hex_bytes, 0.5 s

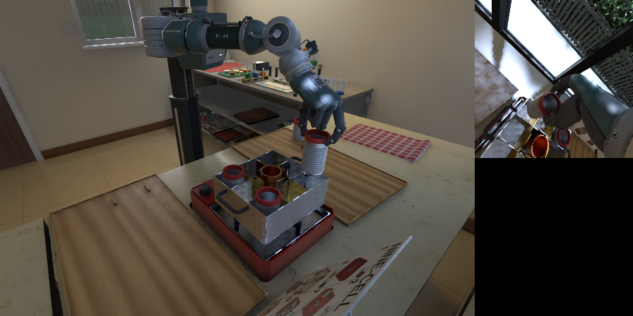R 177 242 514, -1 100 0, 74 1 -67, 46, tips 15 14 124, 24 76 125, 6 75 125, -10 43 56, -22 42 51. Base. Camera 1277, -1 50 86, 100 2 0

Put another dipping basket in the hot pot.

8137C6925800800800ABB800800800800800800800800800800800800800800800800800800
